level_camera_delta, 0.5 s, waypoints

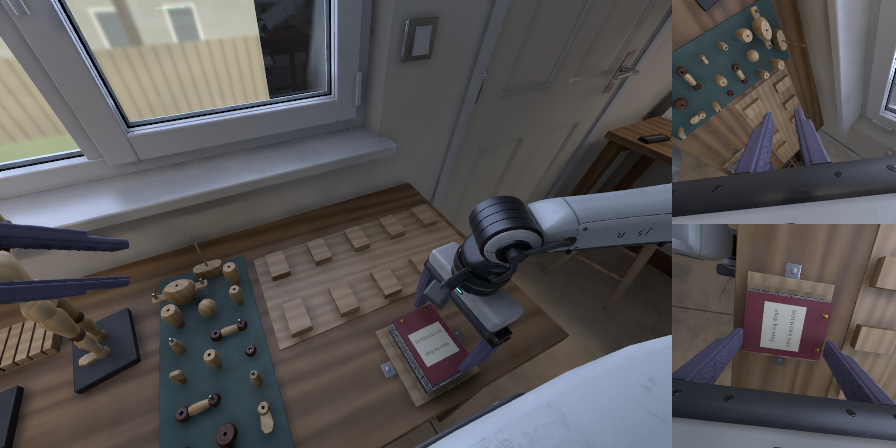R 191 488 224, 0 100 0, -41 0 91, 116. L -248 249 190, 25 77 59, -15 -57 81, 30. Base. Camera 569, 0 70 71, 100 0 0

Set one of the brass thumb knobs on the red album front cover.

R648498563500500500427 L500500500 B500500500
